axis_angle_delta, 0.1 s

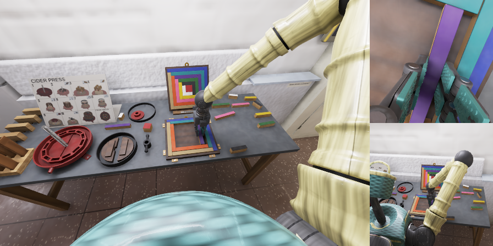R 607 -163 748, 1 0 -100, 0 -100 0, 21. Base. Camera 129 -11 1347, 68 -9 -73, -13 -99 0

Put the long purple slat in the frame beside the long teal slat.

position: -0.1 0.0 -0.2; rotation: -0.16 -0.99 0.04 0.5; gripper: 3.6
base: 0.0 0.0 0.0
